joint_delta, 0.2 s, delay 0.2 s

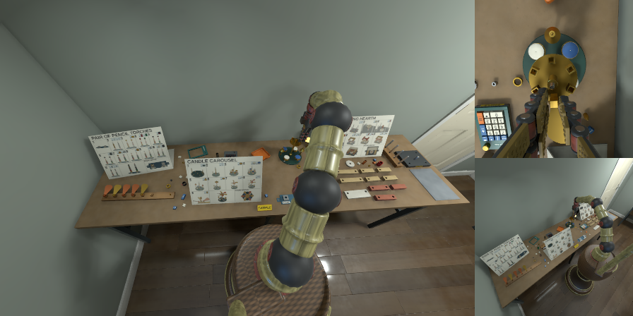R joints 42 41 19 57 -1 63 -111, 586 -508 191, -2 -1 -100, 94 -35 -2, 15. Torso joints 273. Base. Camera 49 157 938, 57 -22 -79, -36 -93 0

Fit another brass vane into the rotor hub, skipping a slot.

R497486495504500515498530 B500500500
